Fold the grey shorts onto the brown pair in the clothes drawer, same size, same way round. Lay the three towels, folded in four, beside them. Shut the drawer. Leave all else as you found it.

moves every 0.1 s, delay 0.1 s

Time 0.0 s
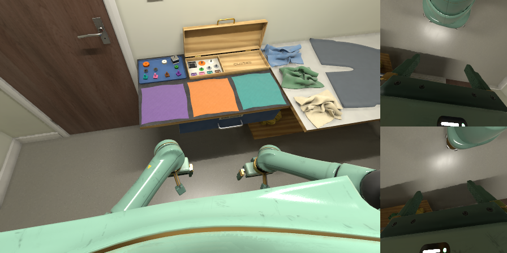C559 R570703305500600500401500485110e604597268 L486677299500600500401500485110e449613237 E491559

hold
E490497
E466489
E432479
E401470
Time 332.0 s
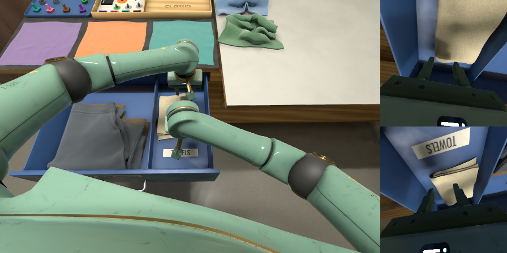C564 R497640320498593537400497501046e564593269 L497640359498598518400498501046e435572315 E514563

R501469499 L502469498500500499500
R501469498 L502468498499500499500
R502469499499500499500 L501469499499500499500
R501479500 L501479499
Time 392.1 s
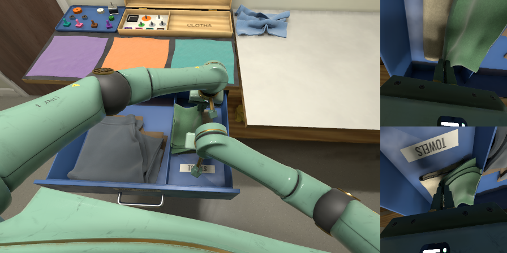C561 R511649316494592538401490506005e576602258 L513649355491598518401490506004e459572310 E511560

R513507499499500492500 L513505499500500491500
R508504499500500494500 L509504499500500494500
hold
hold
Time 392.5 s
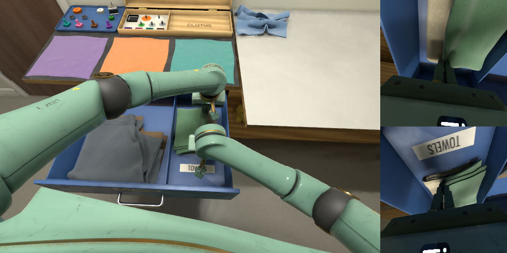C561 R514651316501593538400498506005e576602258 L517651355499598517400498506004e459574309 E511560

hold
hold
R500500499500500500540 L500499500500500500540
R500500499500500500540 L500499500500500500540
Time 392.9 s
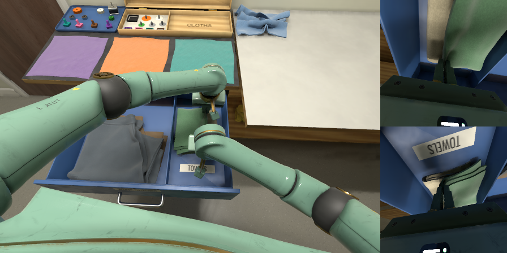C561 R514651316501593538400498506014e576602258 L517651355499598517400498506022e459574309 E511560

R500499500500500500532 L500499500500500500524
R500499500
hold
hold
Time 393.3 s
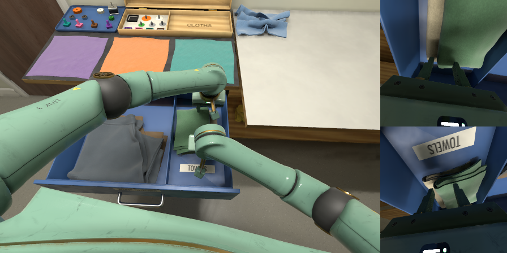C561 R514651316501593538400498506046e576602258 L517651355499598517400498506046e459574309 E511560

R500498499 L500498499
R501488499499500500500 L500489499
R501478499 L501478499500500499500e490489508
R501473499499500499500 L501473499501500499500e489486510
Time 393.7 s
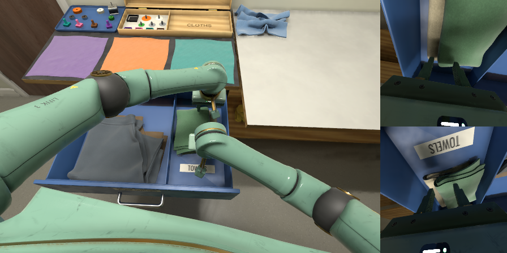C561 R515645315501593537400498506046e576602258 L517645355500598518400499506046e457571311 E511560

R501473499 L501474499
R501472500499500499500 L501474499
R501473499498500499500 L501473499500500499500
R501473499e495497506 L502473498
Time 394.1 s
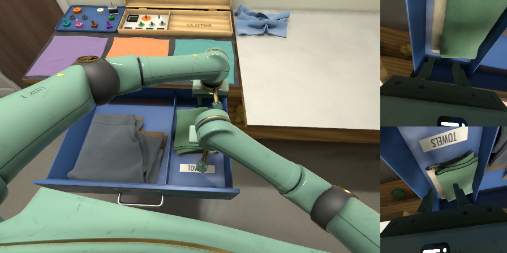C561 R515633315501594535400499506046e574601259 L518633354501598519400500506046e453566314 E511560

R501475499e495497506 L501475499
R501485499e496498504 L501484500500500500500
R500495500
R500499500
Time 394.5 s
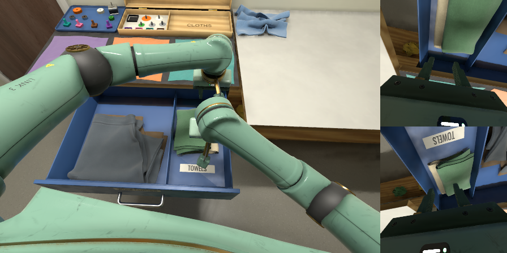C561 R515628315502594535400500506046e573601261 L518628354501598519400500506046e452563316 E511560

L500500499
R501497500 L498497499
R503485500501501500500 L491485500503501500500
R504472501502501500500 L484472501505501500500
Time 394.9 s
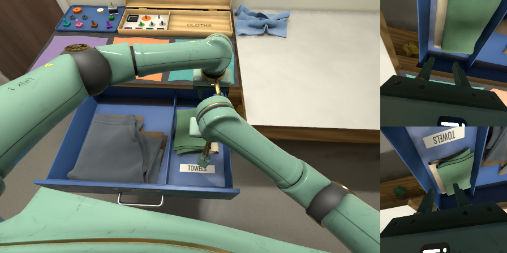C561 R516625315502594535400500507046e573600261 L517625354501598520400500507046e449562316 E511560

R504469504503501499500 L478468502505501499500
R503471509503501499500 L475471503505501499500
R503475514503502499500 L473476505505501500500
R502478517504502499500 L471478507506501500500
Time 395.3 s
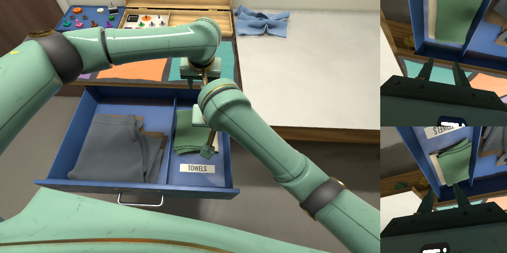C561 R518613319503592539400500508046e569599265 L507613355503596528400500509046e436556318 E511560

R501481520504501499500 L470481508506501500500
R500483523503501500500 L469483509505501499500
R500486527503501500500 L469486511505501499500
R499489530504501500500 L468489512505501500500
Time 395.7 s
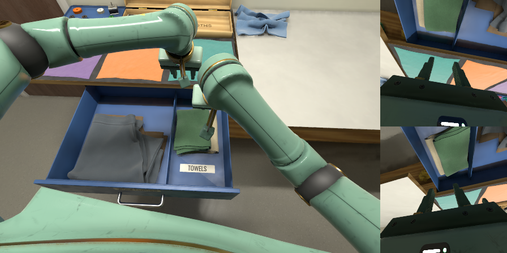C561 R518606329505590543401500510046e567593271 L493606359505593537401501510046e422553317 E511560

R499491533504501500500 L470492512505501500500
R498493534504501500500 L471494513505501500500
R498495537504501500500 L473496515506501500500
R498497539504501500500 L475498515506501499500
